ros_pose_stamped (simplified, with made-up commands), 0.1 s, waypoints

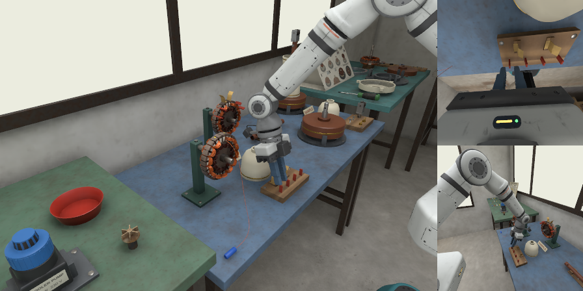R 468 290 796, -33 -7 -94, 21 -98 0, 18. Base. Camera 9 817 1267, 73 -50 -47, -57 -82 -2
pose: {position: {x: 0.4681, y: 0.2896, z: 0.7959}, orientation: {x: 0.980, y: 0.103, z: -0.172, w: 0.017}}
gripper: {position: 0.0176}
base: {forward: 0.0000, left: 0.0000, turn_left: 0.000}

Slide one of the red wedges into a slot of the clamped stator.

pose: {position: {x: 0.4699, y: 0.2910, z: 0.7840}, orientation: {x: 0.980, y: 0.101, z: -0.169, w: 0.014}}
